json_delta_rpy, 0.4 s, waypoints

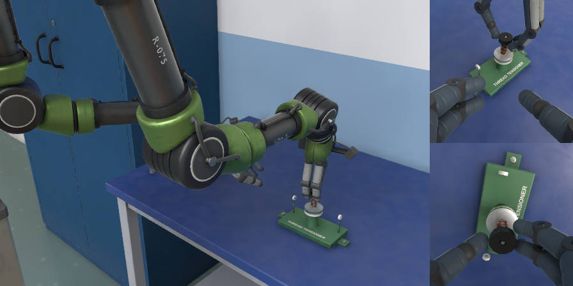R 592 -154 111, -1 0 -100, -92 -40 0, 25, tips 0 -22 145, 12 20 147, -12 20 147. L 489 -60 152, 59 -52 -62, -66 -75 0, 34, tips 0 26 146, 12 -25 146, -12 -25 146. Base. Camera -198 -751 708, 57 69 -44, 76 -65 -3

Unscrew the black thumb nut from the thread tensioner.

{"right": {"position": {"x": -1.0, "y": 1.5, "z": -0.2}, "rotation": {"roll": -0.1, "pitch": -0.2, "yaw": 32.8}, "grip": 0.04, "thumb": {"thumb_x": 0.0, "thumb_y": 12.5, "thumb_z": -4.0}, "index": {"index_x": 0.0, "index_y": -9.8, "index_z": -3.1}, "middle": {"middle_x": 0.0, "middle_y": -9.2, "middle_z": -3.1}}, "left": {"position": {"x": 0.1, "y": -0.3, "z": -0.1}, "thumb": {"thumb_x": 0.0, "thumb_y": -0.6, "thumb_z": -0.6}, "index": {"index_x": 0.0, "index_y": -0.1, "index_z": 0.0}, "middle": {"middle_x": 0.0, "middle_y": -0.1, "middle_z": 0.0}}, "base": {"forward": 0.0, "left": -0.1, "turn_left": 0.0}}
